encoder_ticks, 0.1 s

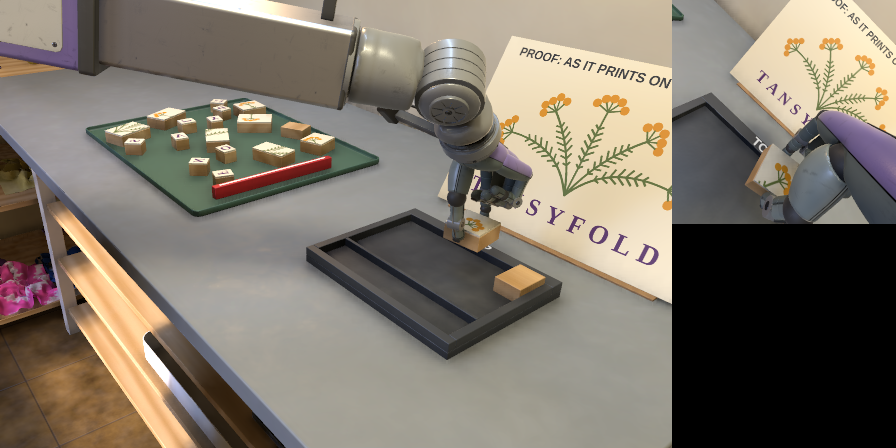R joints 41 81 213 32 -59 -60, 677 -412 78, -1 1 -100, 99 14 0, 23, tips 15 15 122, 16 75 123, 7 32 71, -8 28 65, -16 31 56. Torso joints 710. Base. Camera 99 -868 443, 55 70 -46, 79 -61 2
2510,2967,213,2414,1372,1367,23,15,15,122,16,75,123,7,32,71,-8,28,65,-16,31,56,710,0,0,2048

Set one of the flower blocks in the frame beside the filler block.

2510,2960,221,2385,1421,1429,8,16,29,120,16,62,121,7,31,71,-8,28,64,-16,31,57,710,0,0,2048
